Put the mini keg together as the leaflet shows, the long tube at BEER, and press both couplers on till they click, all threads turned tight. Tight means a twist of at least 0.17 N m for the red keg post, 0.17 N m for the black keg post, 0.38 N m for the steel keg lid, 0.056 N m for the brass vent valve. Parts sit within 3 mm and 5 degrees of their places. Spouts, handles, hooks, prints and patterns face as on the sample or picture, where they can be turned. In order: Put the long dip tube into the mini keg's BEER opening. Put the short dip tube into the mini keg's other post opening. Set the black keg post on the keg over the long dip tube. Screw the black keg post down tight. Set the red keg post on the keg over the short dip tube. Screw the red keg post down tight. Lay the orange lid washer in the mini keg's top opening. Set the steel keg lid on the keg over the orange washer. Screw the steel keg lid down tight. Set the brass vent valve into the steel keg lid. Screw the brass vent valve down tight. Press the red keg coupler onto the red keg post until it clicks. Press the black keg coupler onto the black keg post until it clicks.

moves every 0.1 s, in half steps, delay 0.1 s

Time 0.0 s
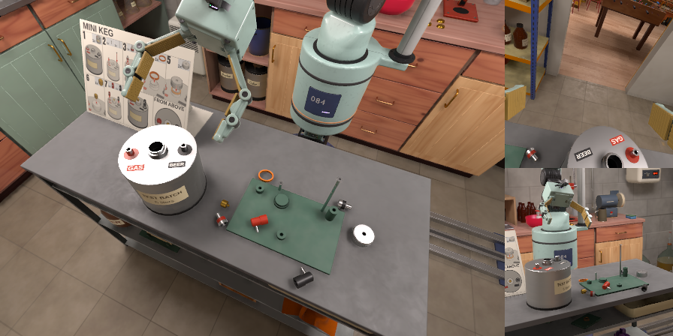C555 R466586333457553427410483540176e535432425

hold
R507502496500498500500
R517506492501496499500
R538512482501490496500
R563516473504482493479
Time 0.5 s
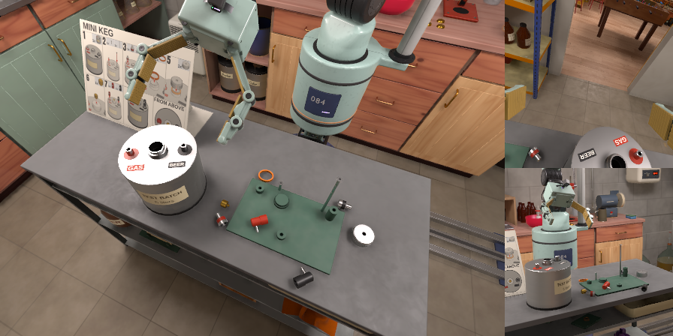C555 R469587332459554426409483538176e535432424

R581522469506474492500
R594524468507468490460
R597526470509466489471
R598526477510464490460
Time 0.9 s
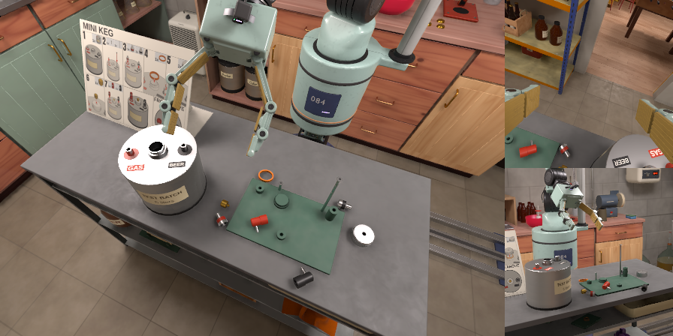C555 R489593325479560423402488517132e538432421

R596524487511462492464
R595522494513462493460
R595520500514462495465
R592520506514464495460
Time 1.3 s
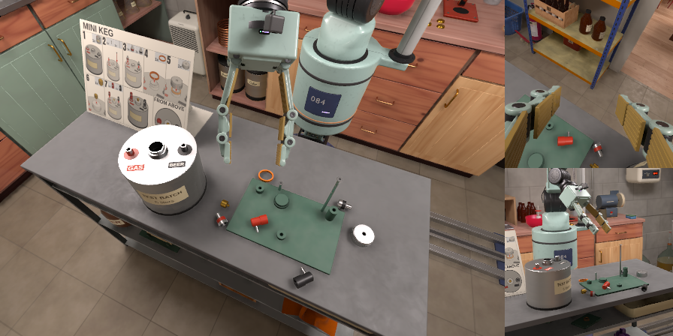C555 R510598323501568426401491491074e541432420

R590518516516464496473
R590520521517464497481
R592520525517464500500
R592522525517464500500
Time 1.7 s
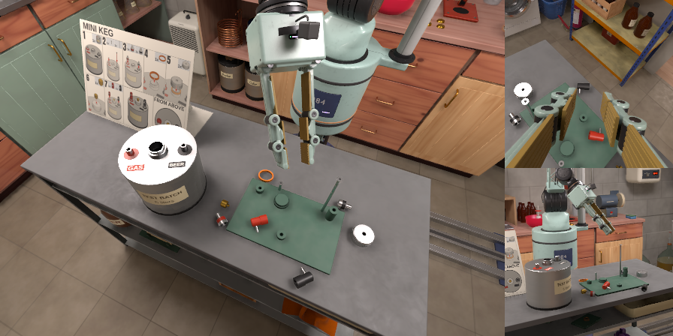C555 R527601326516575435405493469041e544431420

R589524525517466500500
R583528523516468502500
R569532517514474500500
R552534511511480497500
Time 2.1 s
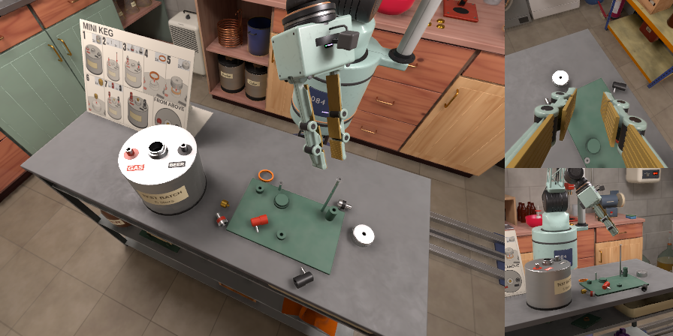C555 R547607332527582450416495446041e550431416

R531532503510486496500
R516524499
R506512497503496497500
hold
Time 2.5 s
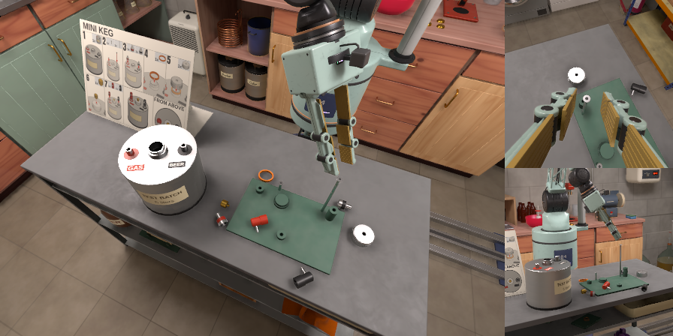C555 R551612332531584456419499441041e549433410

R500502500
hold
hold
R501504499
